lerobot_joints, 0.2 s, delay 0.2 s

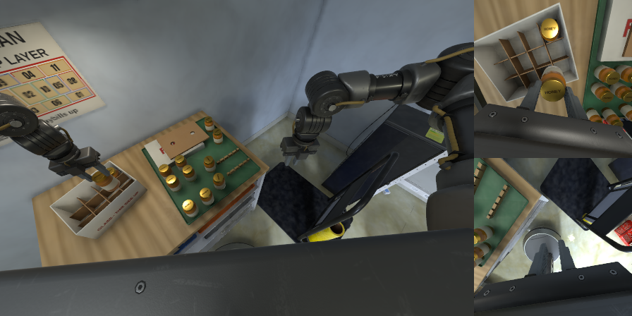R joints 98 37 -107 122 -76 -1 -6, 440 -239 222, 0 0 -100, 0 -100 0, 22. L joints 106 66 -121 105 -72 3 -32, 447 486 209, 0 -1 -100, 35 -94 1, 45. Torso joints 822. Base. Head -5 55. Camera 122 -5 727, 57 -5 -82, -8 -100 0
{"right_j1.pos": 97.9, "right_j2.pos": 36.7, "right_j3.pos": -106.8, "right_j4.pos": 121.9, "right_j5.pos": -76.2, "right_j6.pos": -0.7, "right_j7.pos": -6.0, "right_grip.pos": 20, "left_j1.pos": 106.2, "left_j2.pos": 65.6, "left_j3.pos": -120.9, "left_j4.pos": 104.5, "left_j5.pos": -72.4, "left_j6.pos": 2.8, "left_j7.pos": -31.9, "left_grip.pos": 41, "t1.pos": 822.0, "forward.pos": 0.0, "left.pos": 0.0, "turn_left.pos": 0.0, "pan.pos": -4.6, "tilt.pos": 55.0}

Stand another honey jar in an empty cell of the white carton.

{"right_j1.pos": 97.9, "right_j2.pos": 36.8, "right_j3.pos": -106.9, "right_j4.pos": 121.9, "right_j5.pos": -76.2, "right_j6.pos": -0.8, "right_j7.pos": -6.1, "right_grip.pos": 20, "left_j1.pos": 106.7, "left_j2.pos": 71.0, "left_j3.pos": -121.6, "left_j4.pos": 89.1, "left_j5.pos": -74.3, "left_j6.pos": 5.9, "left_j7.pos": -50.0, "left_grip.pos": 31, "t1.pos": 822.3, "forward.pos": 0.1, "left.pos": 0.0, "turn_left.pos": 0.0, "pan.pos": -4.7, "tilt.pos": 55.0}
